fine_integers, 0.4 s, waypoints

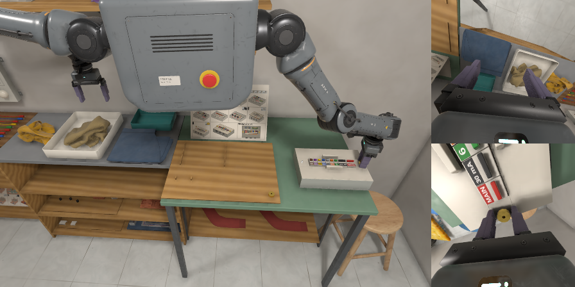R 174 -727 82, 1 0 -100, 95 -31 1, 36. L 310 436 378, 0 0 -100, 0 100 0, 94. Base. Camera -668 -65 926, 77 0 -64, -2 -100 -3
17356,-72707,8166,25364,18403,71,3582,30985,43600,37768,-9,31416,4,9400,0,0,0

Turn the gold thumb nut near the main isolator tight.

17439,-72831,8240,20204,23868,65,3282,30990,43579,37770,-7,31415,3,9400,2,-6,0
